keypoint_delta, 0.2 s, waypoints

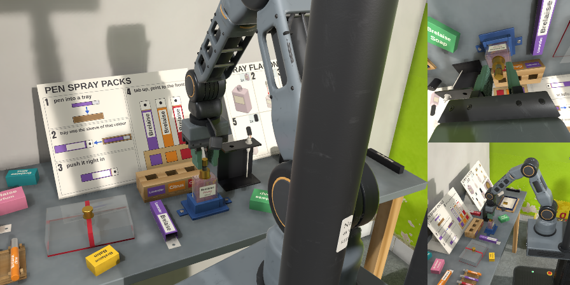R -16 448 812, 0 100 1, -91 0 -42, 28. Base. Camera 586, 1 44 90, 100 -1 0

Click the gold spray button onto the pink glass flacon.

R500500500495499497504499501 B500500500
